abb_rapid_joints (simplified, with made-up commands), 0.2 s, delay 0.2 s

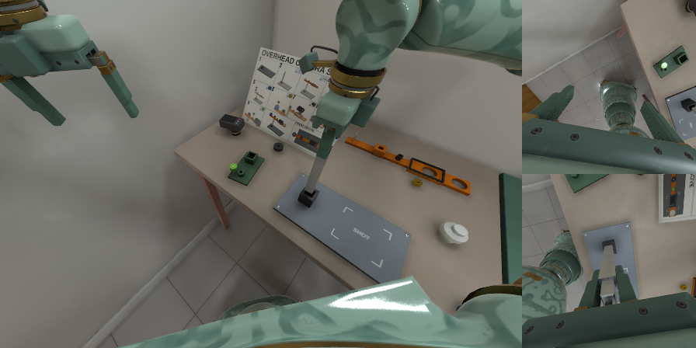R joints 118 50 -89 124 -112 119 -7, 389 -194 224, 0 -1 -100, 67 -75 0, 23. L joints 129 44 -97 99 158 -125 100, 472 218 300, 0 0 -100, 0 -100 0, 110. Torso joints 290. Base. Camera 159 -14 472, 60 -11 -79, -19 -98 0
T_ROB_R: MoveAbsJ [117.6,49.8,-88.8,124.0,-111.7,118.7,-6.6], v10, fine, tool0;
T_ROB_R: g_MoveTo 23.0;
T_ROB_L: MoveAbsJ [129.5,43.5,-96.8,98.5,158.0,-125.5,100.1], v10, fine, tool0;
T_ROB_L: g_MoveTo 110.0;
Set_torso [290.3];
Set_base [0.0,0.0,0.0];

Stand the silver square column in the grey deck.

T_ROB_R: MoveAbsJ [117.4,50.5,-88.5,124.7,-111.5,118.6,-5.7], v20, fine, tool0;
T_ROB_R: g_MoveTo 0.0;
T_ROB_L: MoveAbsJ [129.5,43.6,-96.8,98.6,158.0,-125.5,100.2], v10, fine, tool0;
